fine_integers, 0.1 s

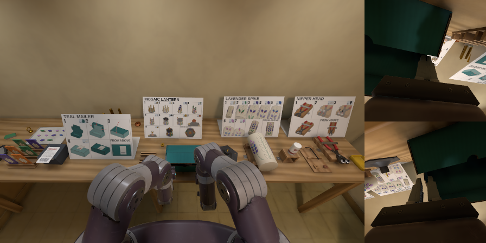R 467 -118 97, 98 -2 -22, 3 100 8, 16. L 497 88 97, 98 4 -17, -5 100 -5, 2. Base. Camera 23 -1 861, 72 0 -69, 0 -100 0
46724,-11850,9688,837,17901,449,1631,49696,8759,9689,-772,17426,-104,178,0,0,0

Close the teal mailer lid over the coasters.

44797,-11880,9704,841,17869,439,1631,49649,8923,9286,-877,17750,-62,0,4,-4,2
